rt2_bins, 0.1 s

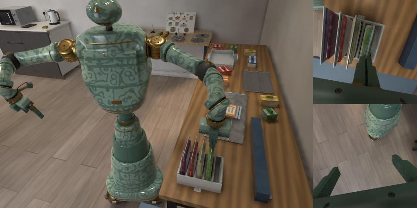R 295 -397 1094, -31 14 -94, 42 91 0, 110. L 511 472 1080, -9 2 -100, 26 97 0, 2. Base. Camera 1145 309 1702, -83 -7 -55, -5 100 -6

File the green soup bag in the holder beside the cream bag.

0 128 128 128 128 128 128 0 126 129 124 127 124 128 255 128 128 128
